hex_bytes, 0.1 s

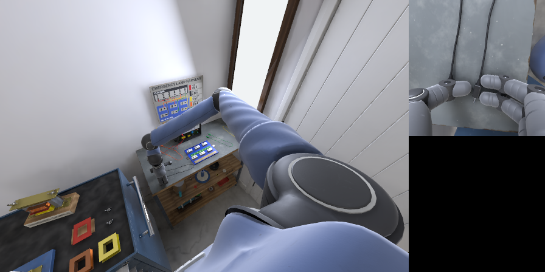R -290 840 510, -7 99 12, 45 14 -88, 14, tips 0 -21 159, 15 15 157, -15 16 158. Base. Head -41 41. Camera 1641, 0 66 75, 100 0 0

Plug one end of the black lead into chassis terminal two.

800800800800800800E868008827ED8007867DC80078A7E8800800800800800
